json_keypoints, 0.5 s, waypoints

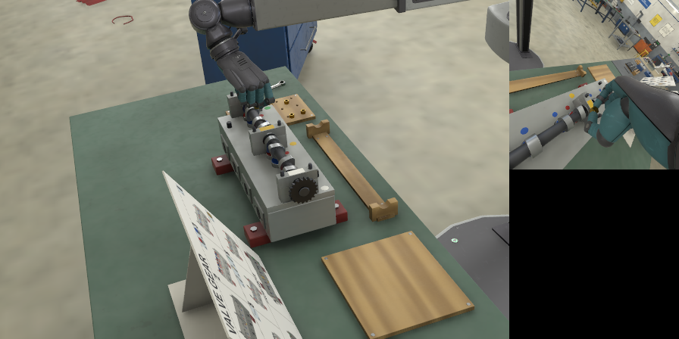R 745 -41 179, 0 0 -100, -45 89 0, 0, tips 18 36 104, 19 59 104, 7 32 70, -8 28 65, -17 31 57. Base. Camera 1052 1185 850, -19 -81 -55, -95 30 -12
{"arm": {"points": [744.3, -40.3, 298.6, 749.0, -49.6, 178.6, 740.0, -31.7, 178.5], "thumb": [17.8, 35.8, 103.9], "index": [19.1, 59.0, 103.7], "middle": [6.9, 31.7, 70.4], "ring": [-8.0, 28.4, 64.9], "little": [-17.0, 31.1, 56.7]}, "base": [0.0, 0.0, 0.000]}

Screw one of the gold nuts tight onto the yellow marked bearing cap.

{"arm": {"points": [764.5, -5.7, 288.8, 770.5, -14.2, 168.8, 759.0, 2.6, 168.8], "thumb": [18.1, 38.6, 101.8], "index": [19.7, 54.6, 101.7], "middle": [6.9, 31.4, 71.0], "ring": [-8.1, 28.6, 64.2], "little": [-16.6, 30.7, 57.9]}, "base": [0.1, 0.0, 0.000]}
